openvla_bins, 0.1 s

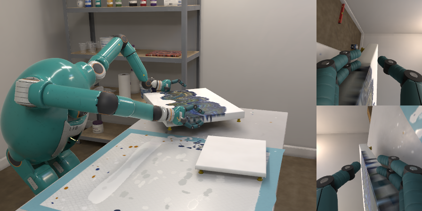R 201 58 1616, 94 9 33, -16 97 20, 29, tips 0 -24 145, 12 23 147, -12 21 146. L 157 -103 2137, 96 13 26, 21 -93 -31, 30, tips 0 24 146, 12 -23 147, -12 -23 147. Camera 1404, -2 -96 -29

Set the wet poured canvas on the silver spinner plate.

130 129 123 128 128 128 52 128 128 128 128 128 128 128 129 128 127 127 132 128 128 128 29 128 128 128 128 128 128 128 128 128
